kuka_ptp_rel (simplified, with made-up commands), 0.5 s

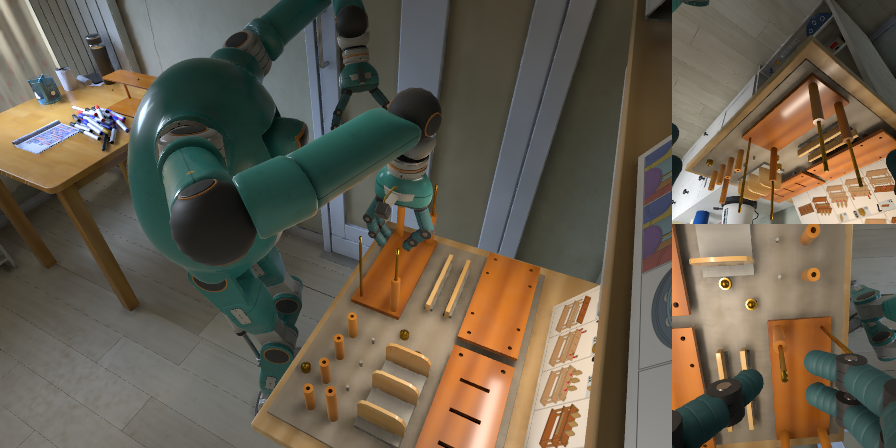R joints 99 91 -75 112 -67 95 71, 378 -321 238, -6 3 -100, -90 44 6, 26, tips 0 -22 145, 12 21 146, -12 21 146. L joints 112 71 -80 133 -72 53 97, 328 34 249, 12 -48 -87, 98 20 3, 126, tips 0 75 145, 12 -74 147, -12 -74 147. Torso joints 483. Base. Camera 323 -867 753, -6 75 -66, 100 4 -5

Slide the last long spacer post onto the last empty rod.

R: PTP_REL {A1 -9.71, A2 18.49, A3 -2.21, A4 4.47, A5 -2.85, A6 -6.72, A7 -17.22}
R: GRIP(26.0)
L: PTP_REL {A1 -0.11, A2 0.10, A3 0.00, A4 -0.08, A5 0.08, A6 0.00, A7 -0.24}
